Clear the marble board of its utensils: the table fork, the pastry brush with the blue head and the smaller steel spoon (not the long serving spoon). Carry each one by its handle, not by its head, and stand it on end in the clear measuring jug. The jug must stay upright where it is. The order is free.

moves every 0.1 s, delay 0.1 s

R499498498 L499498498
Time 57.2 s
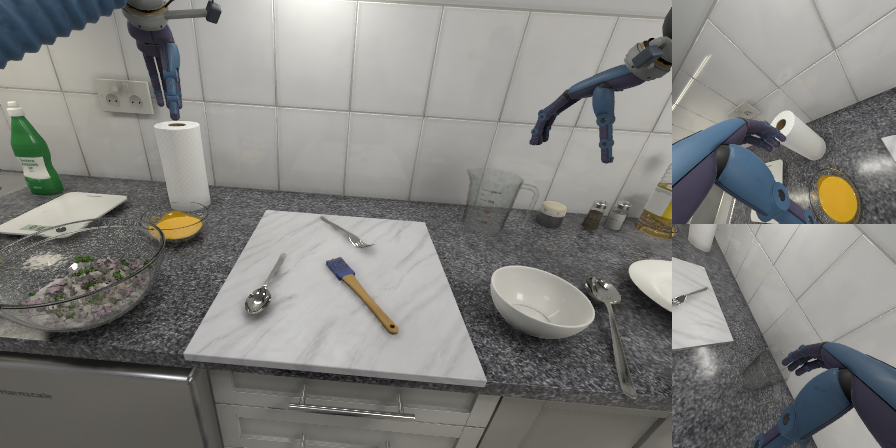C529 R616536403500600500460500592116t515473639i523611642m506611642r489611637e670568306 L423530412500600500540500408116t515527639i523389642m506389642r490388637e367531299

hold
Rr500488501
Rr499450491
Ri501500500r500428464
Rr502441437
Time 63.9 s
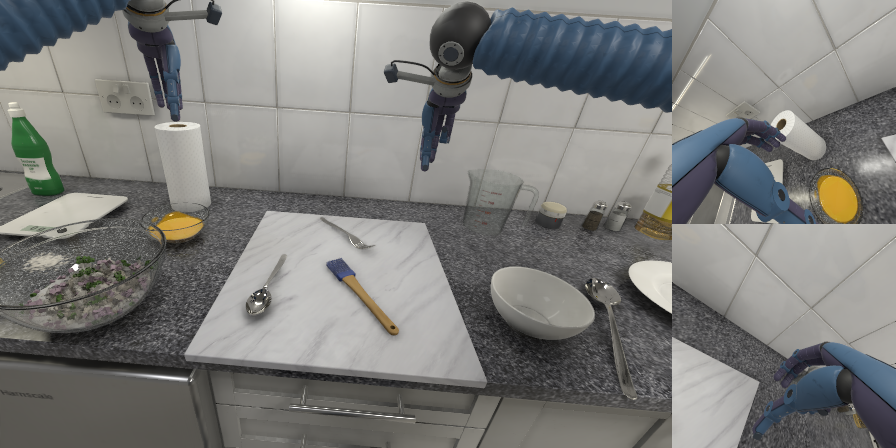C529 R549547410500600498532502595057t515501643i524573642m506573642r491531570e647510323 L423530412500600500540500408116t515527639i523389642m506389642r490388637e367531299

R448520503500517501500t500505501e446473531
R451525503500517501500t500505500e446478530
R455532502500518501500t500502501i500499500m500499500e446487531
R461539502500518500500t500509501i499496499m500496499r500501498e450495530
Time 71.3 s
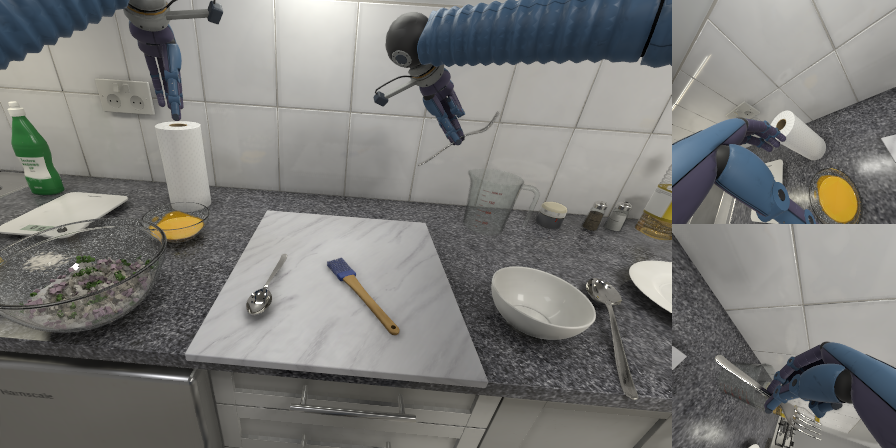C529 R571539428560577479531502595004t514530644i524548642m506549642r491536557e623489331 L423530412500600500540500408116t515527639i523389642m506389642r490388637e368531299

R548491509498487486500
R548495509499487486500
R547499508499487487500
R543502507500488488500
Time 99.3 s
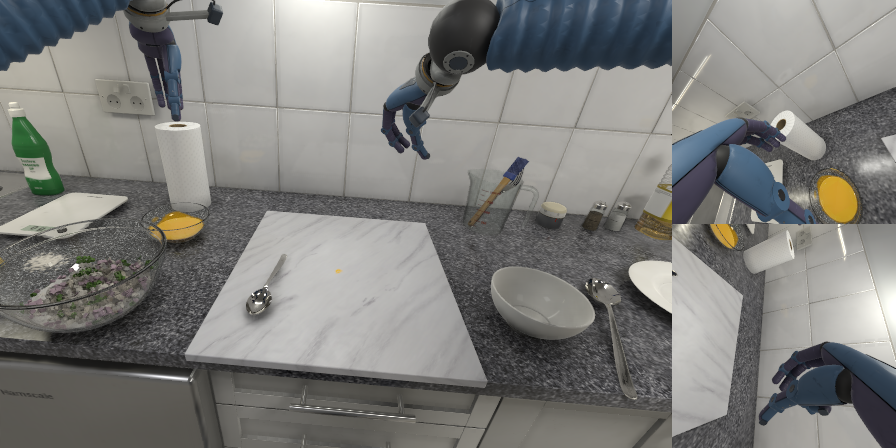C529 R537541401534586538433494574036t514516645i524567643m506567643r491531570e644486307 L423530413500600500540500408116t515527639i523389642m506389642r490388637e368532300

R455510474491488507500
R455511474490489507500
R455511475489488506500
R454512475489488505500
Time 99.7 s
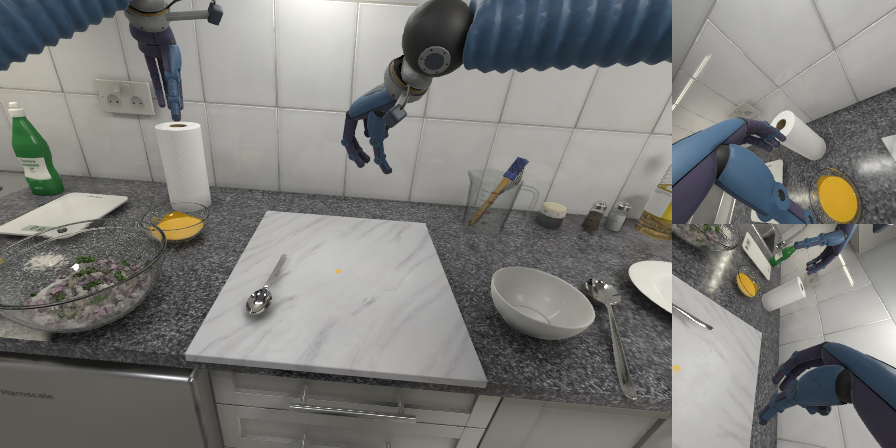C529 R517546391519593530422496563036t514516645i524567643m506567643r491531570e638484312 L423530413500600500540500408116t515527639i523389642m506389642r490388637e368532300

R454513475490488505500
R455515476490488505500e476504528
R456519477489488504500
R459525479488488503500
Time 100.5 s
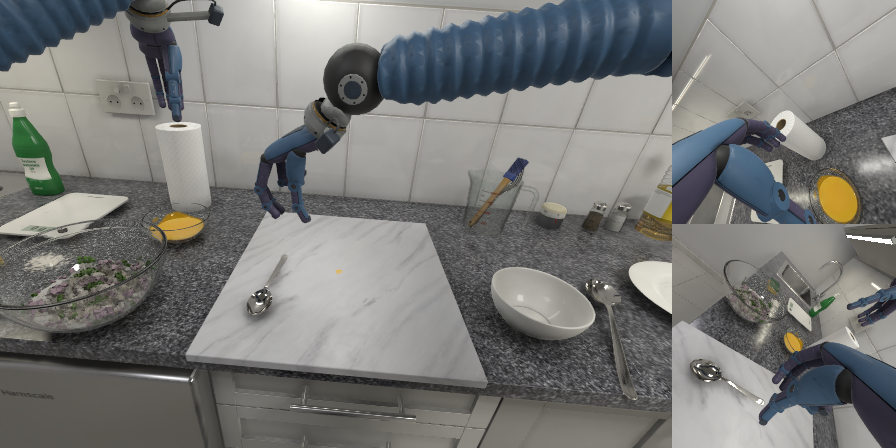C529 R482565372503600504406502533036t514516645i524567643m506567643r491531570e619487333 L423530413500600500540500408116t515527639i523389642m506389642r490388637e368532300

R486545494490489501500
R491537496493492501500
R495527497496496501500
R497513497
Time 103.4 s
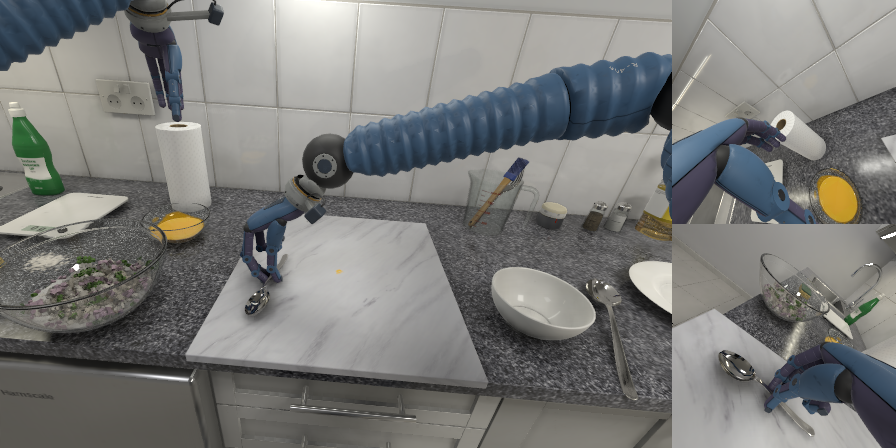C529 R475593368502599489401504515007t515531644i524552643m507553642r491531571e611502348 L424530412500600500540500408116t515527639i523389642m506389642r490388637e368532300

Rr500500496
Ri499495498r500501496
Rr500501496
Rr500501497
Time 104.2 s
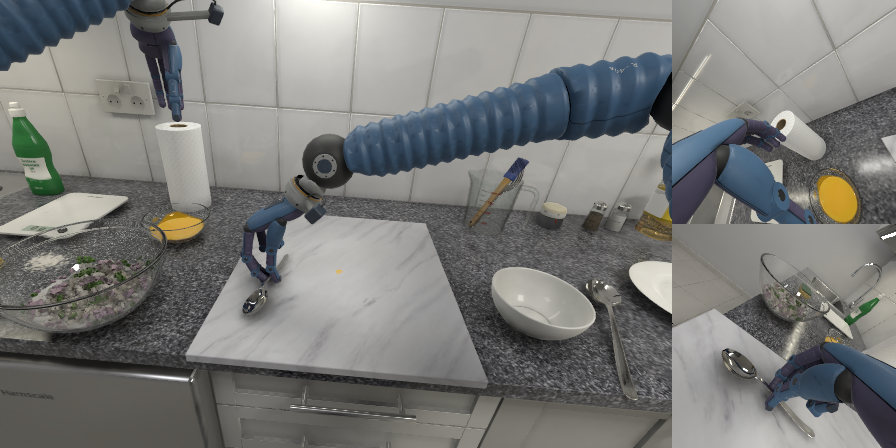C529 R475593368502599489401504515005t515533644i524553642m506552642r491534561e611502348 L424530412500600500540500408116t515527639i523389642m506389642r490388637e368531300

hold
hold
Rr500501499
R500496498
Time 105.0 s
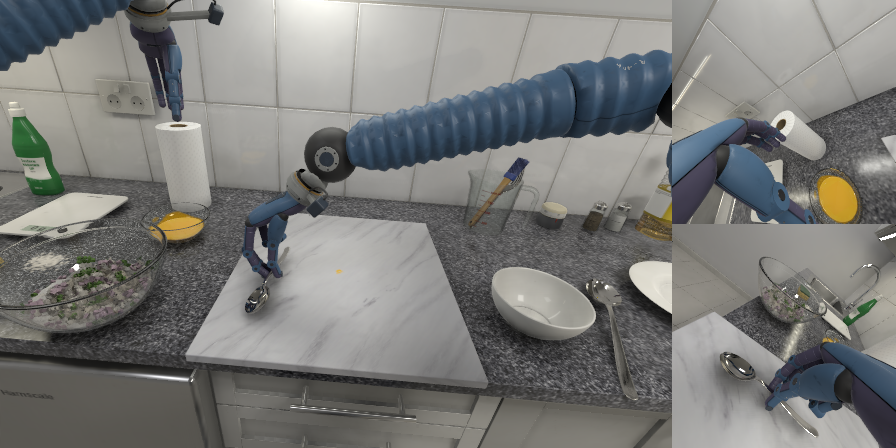C529 R475591368502599489401504515005t515533644i524553642m506552642r491535557e612502347 L424530412500600500540500408116t515527639i523389642m506389642r490388637e368531299

R513463504506506499500
R520459507509509498500
R528458510511511497500
R534461514512512497500e524484471
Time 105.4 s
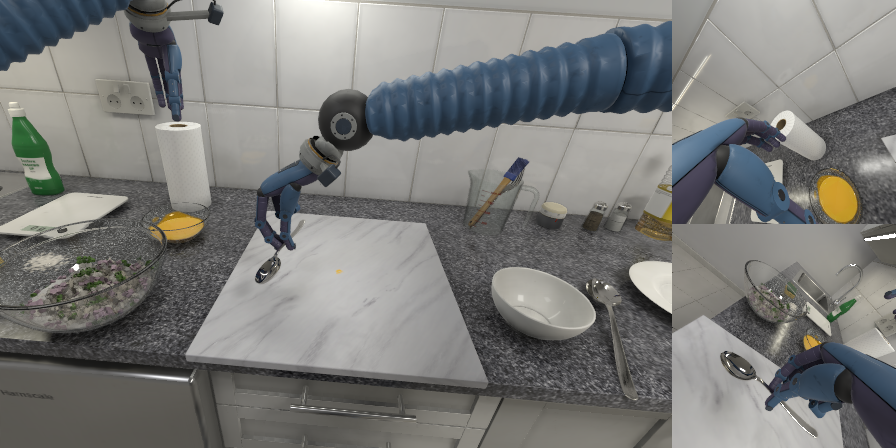C529 R483575372503600498403503525005t515533644i524553642m506552642r491535557e618495339 L424530412500600500540500408116t515527639i523389642m506389642r490388637e368531299

R539467517512512496500e526491473
R542473519512511496500t500511499i499494497m500494498
R543476519511511495500
R544478520511512494500
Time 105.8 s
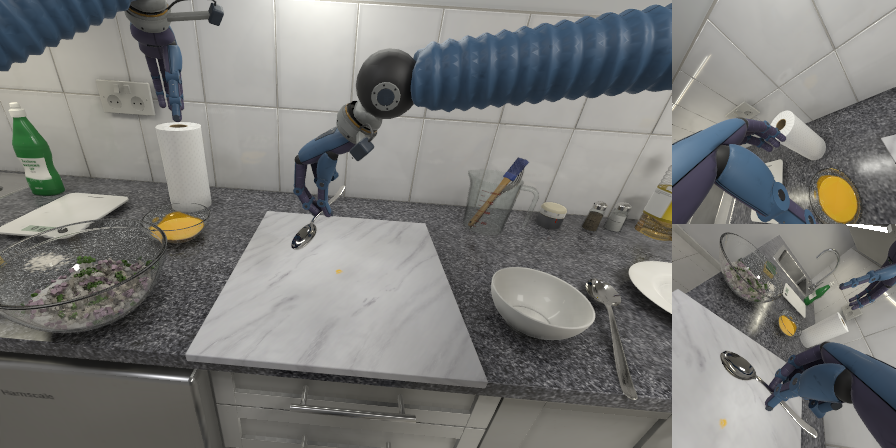C529 R497564379508599512408502540005t515533644i524553642m506552642r491535557e630490326 L424530413500600500540500408116t515527639i523389642m506389642r490388637e368532300

R544478520511512493500
R544478520511512493500
R544478521511512493500
R544479521511512492500e514502486
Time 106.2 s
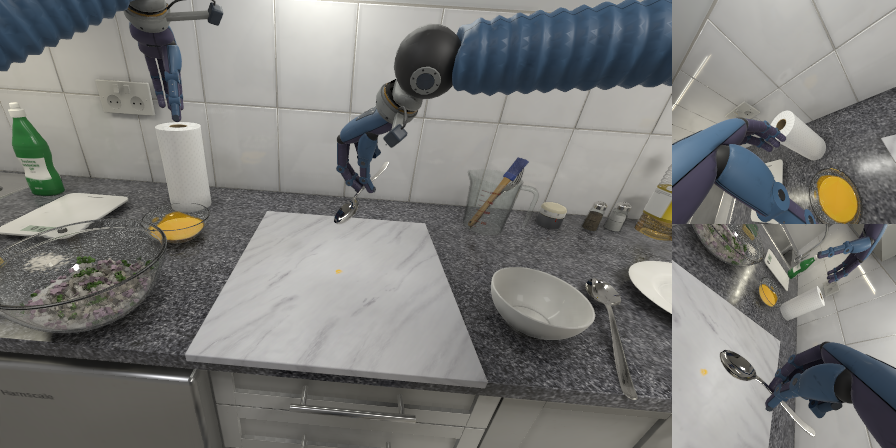C529 R516555388519595525417502555005t514533644i524553641m506552643r491535557e639489316 L423530413500600500540500408116t515527639i523389642m506389642r490388637e368532300

R544479521510512492500
R543479522510511491500
R543478522509511491500
R543479521509512490500
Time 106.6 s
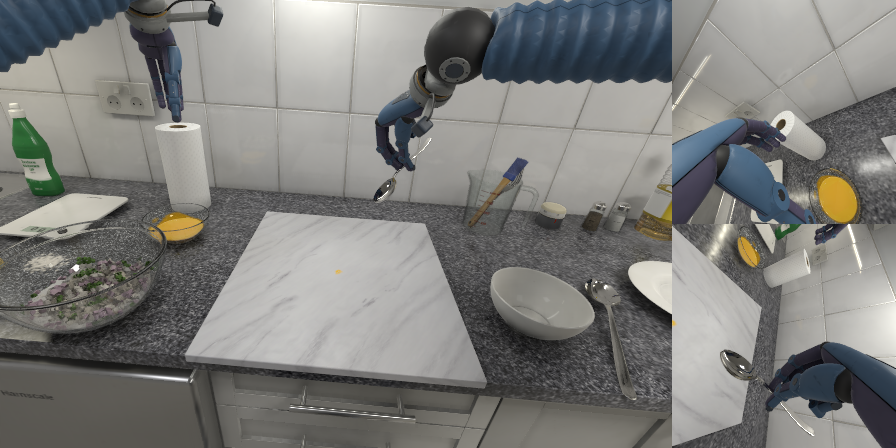C529 R538546399535587534429501570005t514533644i524553641m506552643r491535557e645490309 L423530413500600500540500408116t515527639i523389642m506389642r490388637e368532300

R544480521509512490500
R544480522509512490500
R545481523508512490500
R545484523507512489500
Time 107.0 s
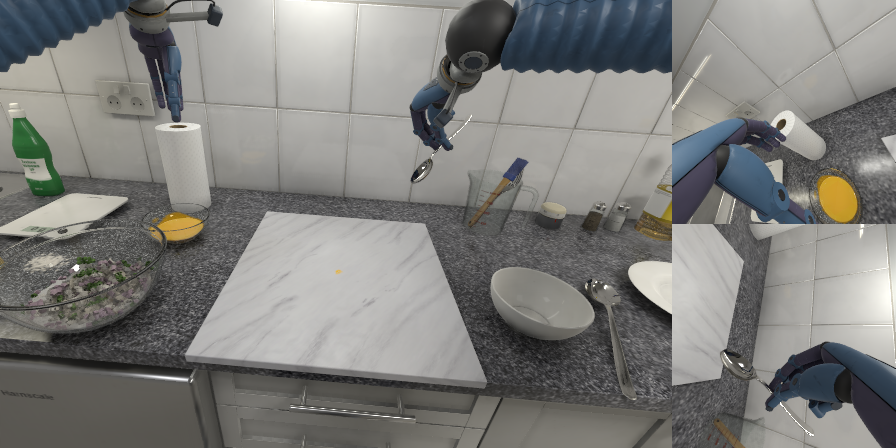C529 R558537409552577537442500581005t514533644i524553641m506552643r491535557e648489304 L423530413500600500540500408116t515527639i523389642m506389642r490388637e368532300

R545487524507512488500
R546491524506511488500e496498503
R546493525506511488500
R547497525506512488500
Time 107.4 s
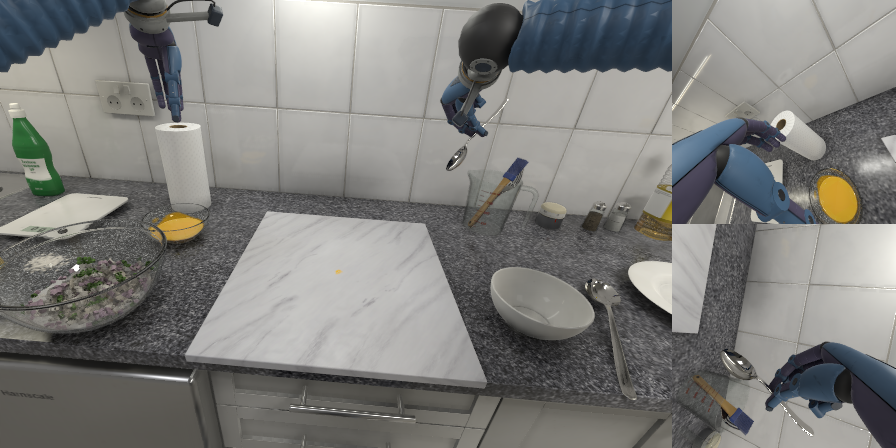C529 R578532419568565533456501590005t514533644i524553641m506552643r491535557e648487302 L423530413500600500540500408116t515527639i523389642m506389642r490388637e368532300

R547499525505512488500
R545502524504511488500
R540504522504509489500
R533505518503507491500
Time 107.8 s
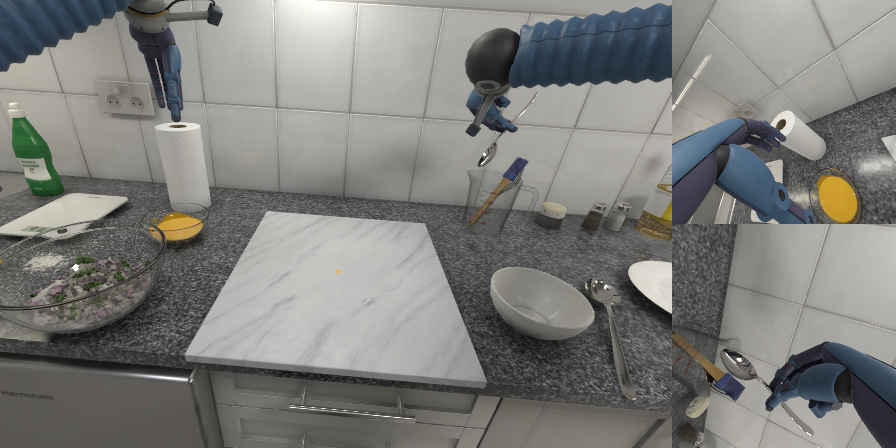C529 R598532429582551524472500596005t514533644i524552641m506552643r491535557e646486304 L423530413500600500540500408116t515527639i523389642m506389642r490388637e367532300

R527503513501504495500t502512499i499495498m500494496
R518501508500502498500
R508499502
hold
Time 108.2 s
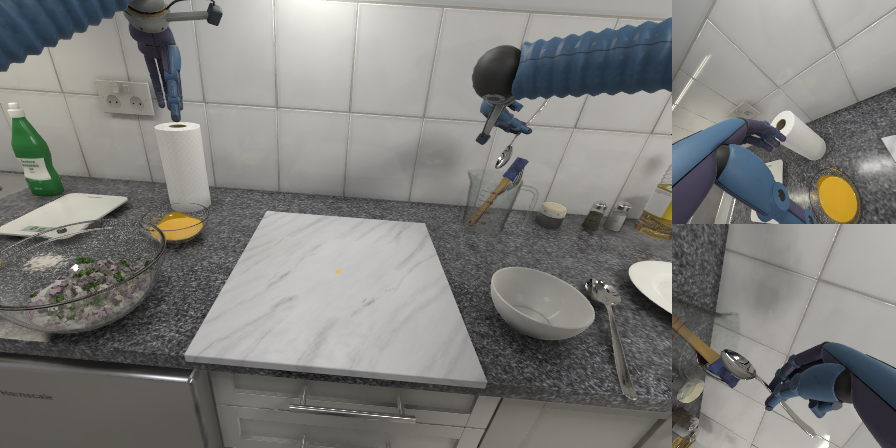C529 R608534434586546520477500597005t515533644i524553642m507552642r491535557e645488305 L423530412500600500540500408116t515527639i523389642m506389642r490388637e367532299

hold
R499498499
R499499500501500499500
R495506502503500499500
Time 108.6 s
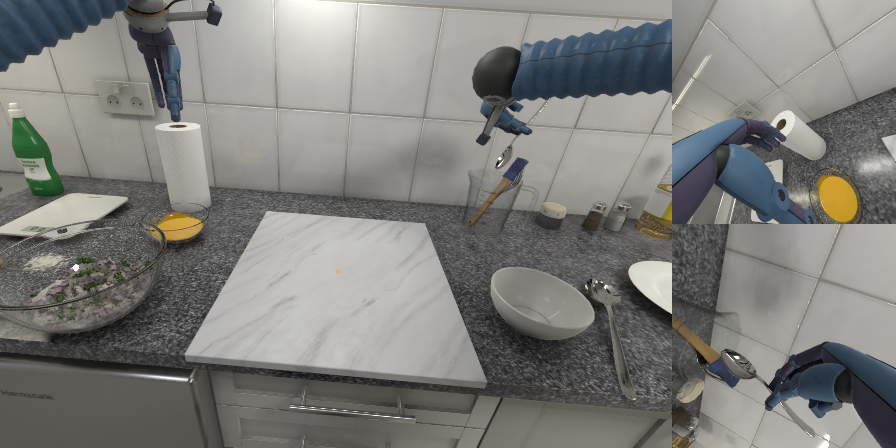C529 R608534434587546520477500597005t515533644i524553642m507552642r491535557e646488306 L423530413500600500540500408116t515527639i523389642m506389642r490388637e367532299

R491515504505500499500
R490525505507500498500
R490533504508500498500
R494538502506500498500
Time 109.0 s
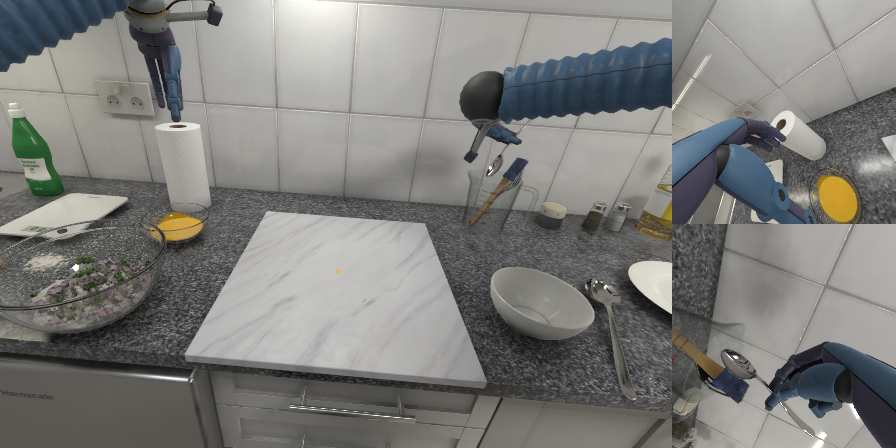C529 R605542437588542524477493597005t515533644i524553642m507552642r491535557e644489310 L423530413500600500540500408116t515527639i523389642m506389642r490388637e367532300

R498539500503500499500
R500535498
R499528498e496509513
R499520498e495506511
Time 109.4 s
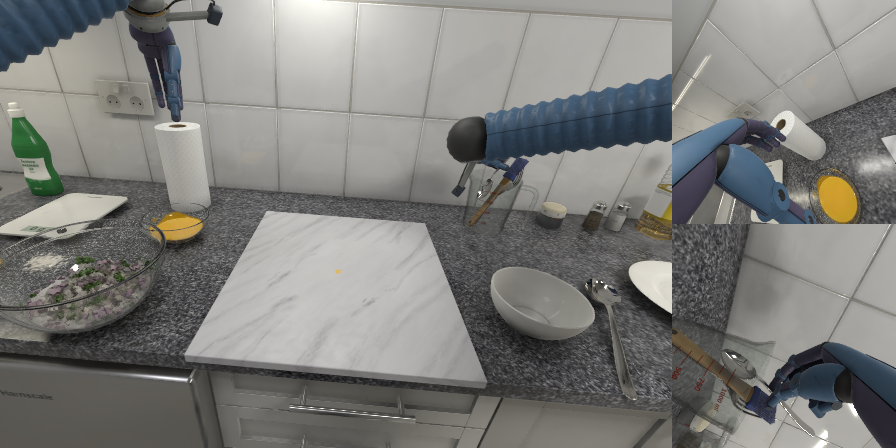C529 R604558437588540525477490597005t515533644i524553642m507552642r491535557e643495315 L423530412500600500540500408116t515527639i523389642m506389642r490388637e367532299

R499512498
R499505498
hold
R500498499
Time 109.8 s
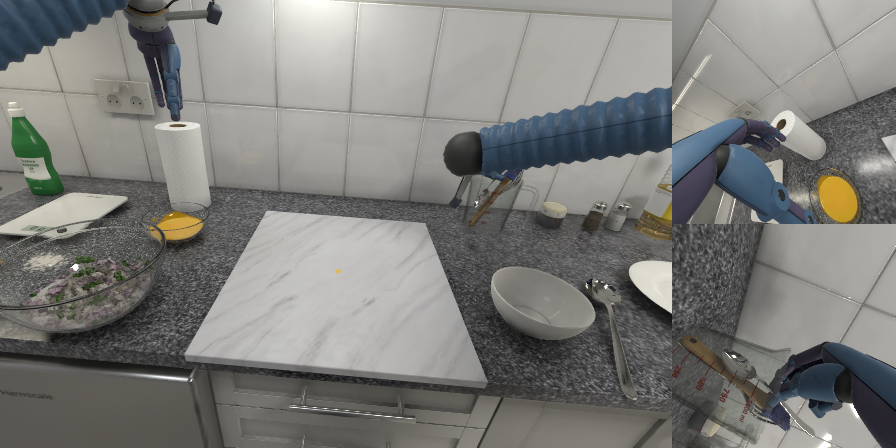C529 R604564437588540525477490597005t515533644i524553642m507552642r491535557e643496318 L423530412500600500540500408116t515527639i523389642m506389642r490388637e367532299

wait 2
Rt500506500i499497499m500497499
Rt499500500i500499500m500499500
Rt500499500i500501500m500501500
hold
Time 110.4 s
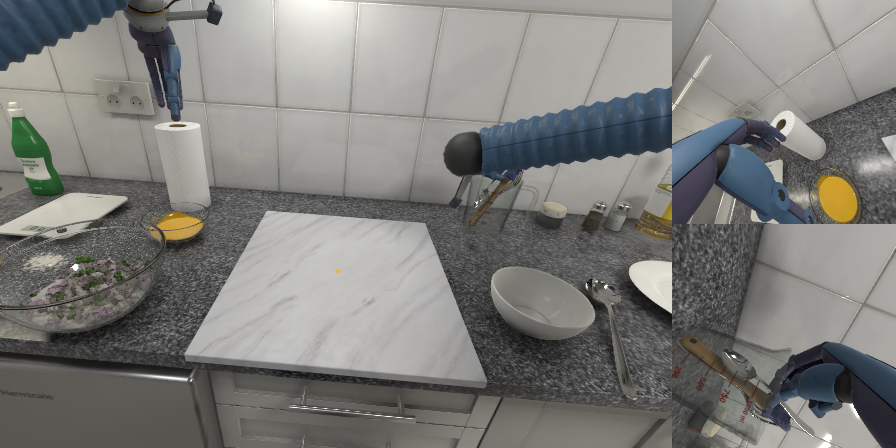C529 R604564437588540525477490597006t515532644i524553642m507553642r491535557e643496318 L423530412500600500540500408116t515527639i523389642m506389642r490388637e367532299

Rt501500500i500501499m500501499
Rt500499500i500501499m500501499
Rt500494501i500505500m500505500r500500501
Rt499489501i500507501m500507500r500498506
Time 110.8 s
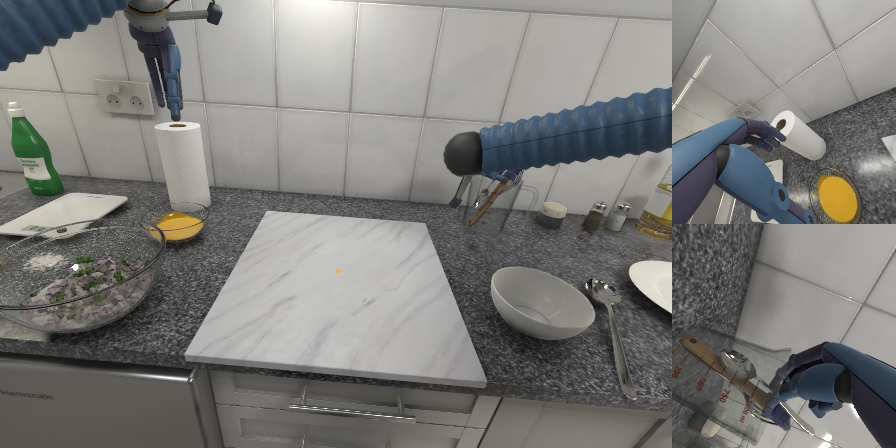C529 R604564437588540525477490597009t516531644i524555641m507555642r491535557e643496318 L423530412500600500540500408116t515527639i523389642m506389642r490388637e367532299

Rt500492500m500505500r500498506
Rt500497499i500502500m500501500r500498507
Ri500499500r500498506
Rr500498506
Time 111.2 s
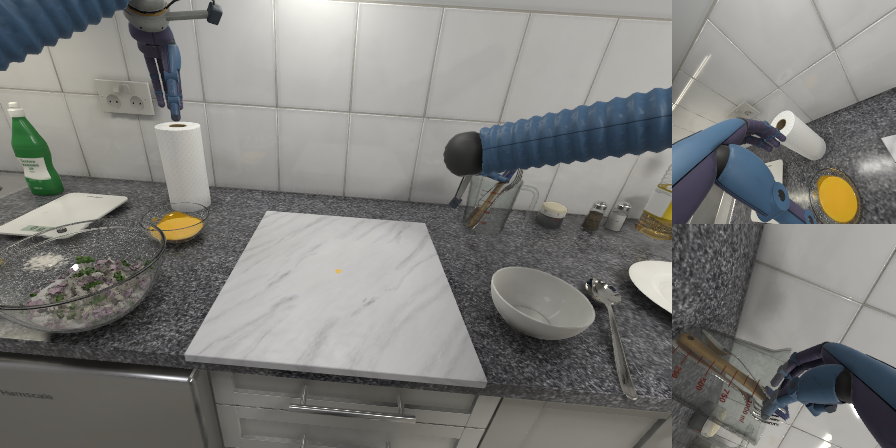C529 R604564437588540525477490597025t515522644i524561642m507561642r491533563e643496318 L423530412500600500540500408116t515527639i523389642m506389642r490388637e367532299

Rt499499500
Rr500500502
hold
Rt500499500
hold
R499497498t500498500i500502500m500502500
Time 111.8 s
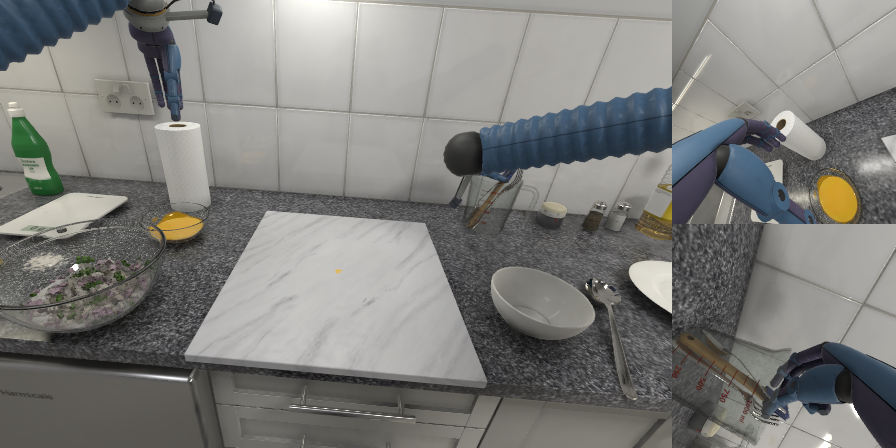C529 R604564437588540525477490597022t515523644i524560642m507560642r491531570e643496318 L423530412500600500540500408116t515527639i523389642m506389642r490388637e367532299

R495492497t500495500i500505500m500505500
R490485496t500491500i500508500m500508500
R483476493t500490499i500510500m500510500
R478469490
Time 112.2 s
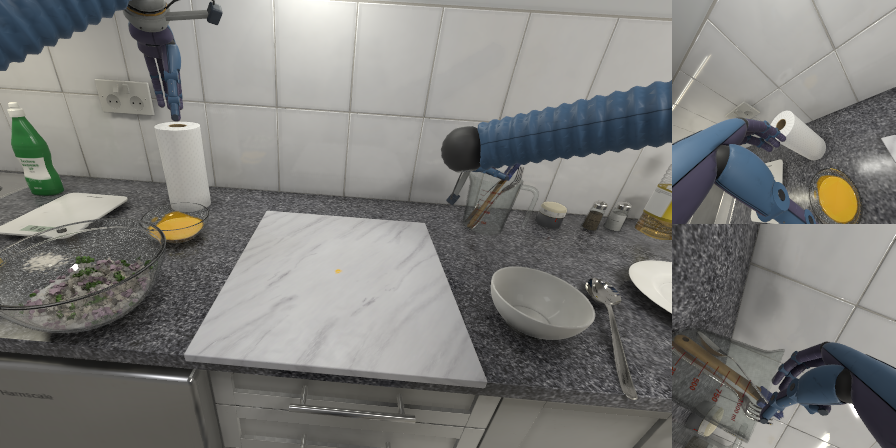C529 R602560436588540525477490597036t515516644i524567642m507567642r491531570e642495317 L423530412500600500540500408116t515527639i523389642m506389642r490388637e367532299

R476464481t500496500
R476464472
R481469462
R487475455e505489482
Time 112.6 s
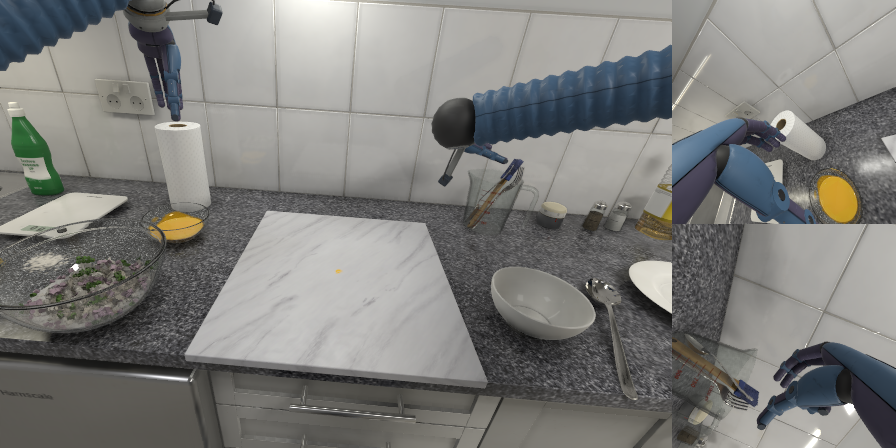C529 R592547428588540525477490597047t514511644i524572642m507572642r491531570e639488314 L423530412500600500540500408116t515527639i523389642m506389642r490388637e368532299

R493480453e509492480
R495483456e509494481
R496488464
R497491473
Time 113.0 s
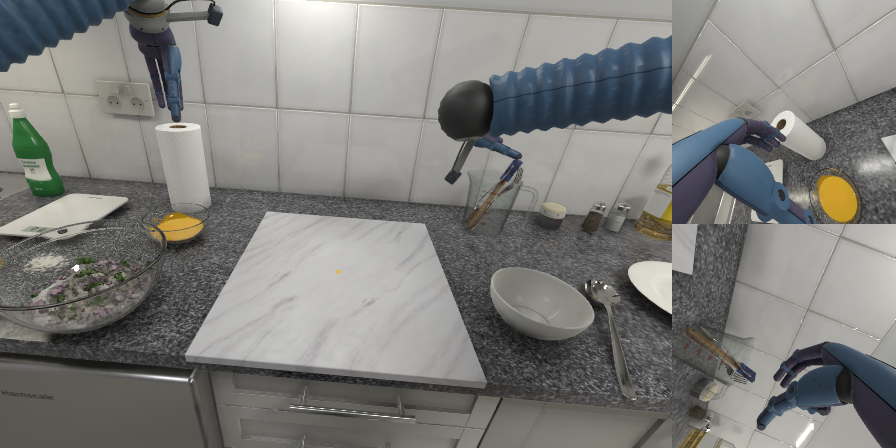C529 R589540410588540526476489597047t514511644i524572642m507572642r491531570e643484305 L423530413500600500540500408116t515527639i523389642m506389642r490388637e367532300

R498494485
R499497494
hold
hold
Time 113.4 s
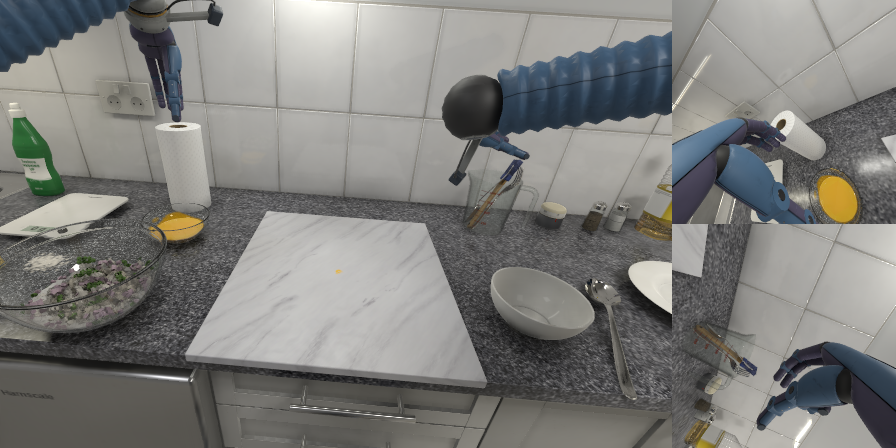C529 R588538405588540525477490597047t514511644i524572642m507572642r491531570e645484301 L423530413500600500540500408116t515527639i523389642m506389642r490388637e368532300

hold
hold
hold
R499497498
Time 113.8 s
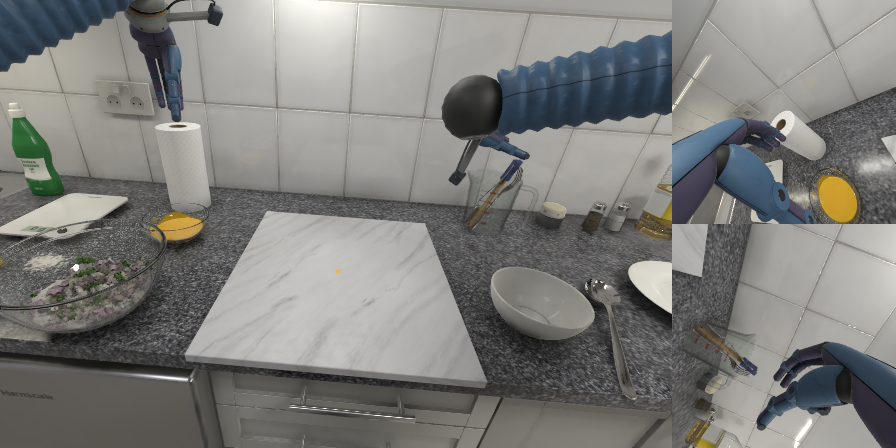C529 R588538405588540525477490597047t514511644i524572642m507572642r491531570e645484301 L423530413500600500540500408116t515527639i523389642m506389642r490388637e368532300

hold
hold
R499498498
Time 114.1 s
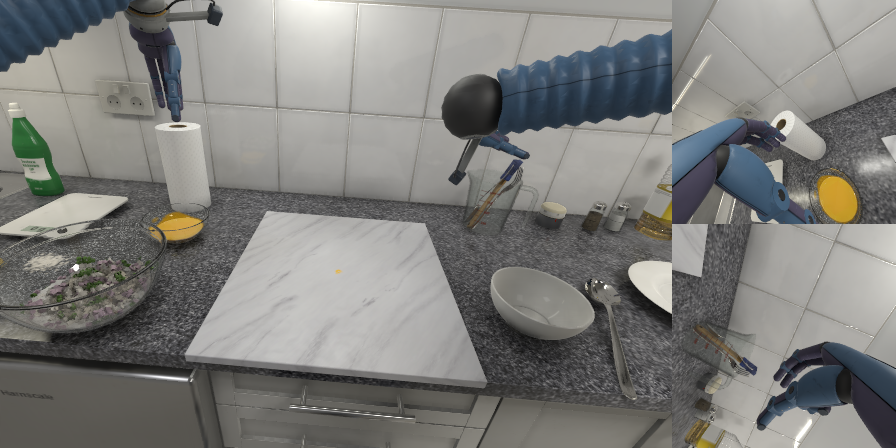C529 R588538405588540525477490597047t514511644i524572642m507572642r491531570e645483301 L423530413500600500540500408116t515527639i523389642m506389642r490388637e368532300

hold
hold
hold
hold
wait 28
done
